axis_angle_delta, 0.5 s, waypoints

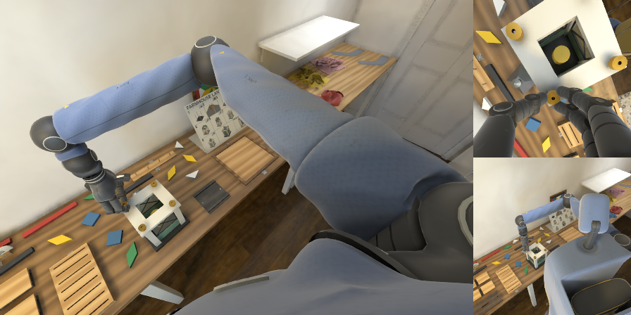R 622 225 210, 0 0 -100, -99 16 0, 12, tips 0 -19 177, 15 16 178, -15 14 177. Base. Camera 129 -33 904, 58 -26 -77, -40 -91 0

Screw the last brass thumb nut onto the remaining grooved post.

position: -0.1 -0.2 -0.1; rotation: 0.00 0.00 -1.00 52.8; gripper: 0.0; thumb: 0.0 1.4 -0.5; index: 0.0 -1.1 -0.4; middle: 0.0 -0.8 -0.3
base: 0.0 0.0 0.0
